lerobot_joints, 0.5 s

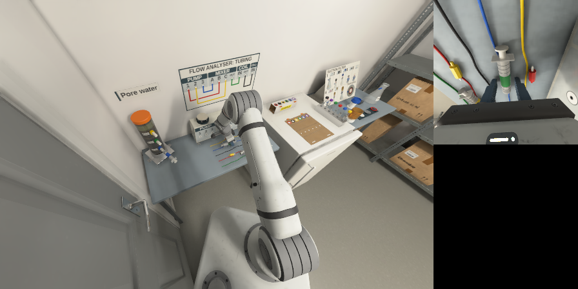R joints -27 61 85 -34 37 111, 642 212 17, 19 -29 -94, 83 56 -1, 38. Torso joints 578. Camera -3 167 802, 60 14 -79, 23 -97 0
{"j1.pos": -27.0, "j2.pos": 60.6, "j3.pos": 85.1, "j4.pos": -34.2, "j5.pos": 37.2, "j6.pos": 111.0, "grip.pos": 34, "t1.pos": 577.8}

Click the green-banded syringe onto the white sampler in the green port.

{"j1.pos": -27.0, "j2.pos": 60.6, "j3.pos": 85.1, "j4.pos": -34.2, "j5.pos": 37.2, "j6.pos": 111.0, "grip.pos": 0, "t1.pos": 577.8}
